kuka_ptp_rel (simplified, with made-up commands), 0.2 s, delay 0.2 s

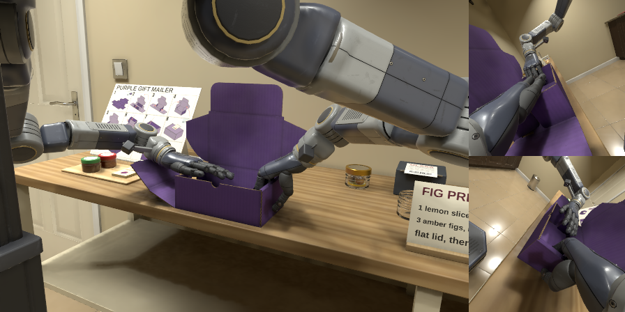R joints 50 67 -99 84 105 -55 -68, 462 -114 26, 6 8 -100, 0 100 8, 4, tips 15 40 120, 22 58 124, 5 60 123, -12 60 121, -27 64 109. L joints 49 47 -81 67 113 -74 -82, 448 83 16, -15 -47 -87, -9 88 -46, 28, tips 51 -105 75, 27 -143 96, 4 -153 102, -17 -145 97, -40 -122 86. Torso joints 634. Base. Camera -258 -387 329, 86 45 -23, 46 -89 2

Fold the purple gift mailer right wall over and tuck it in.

R: PTP_REL {A1 -0.27, A2 -0.34, A3 -0.31, A4 -0.29, A5 -0.55, A6 0.18, A7 0.29}
R: GRIP(0.0)
L: PTP_REL {A1 1.86, A2 2.26, A3 0.81, A4 4.06, A5 0.45, A6 -1.22, A7 3.89}
L: SET_thumb({thumb_x 1.0, thumb_y -0.1, thumb_z 0.0})
L: SET_little({little_x -0.1, little_y -1.7, little_z -2.2})
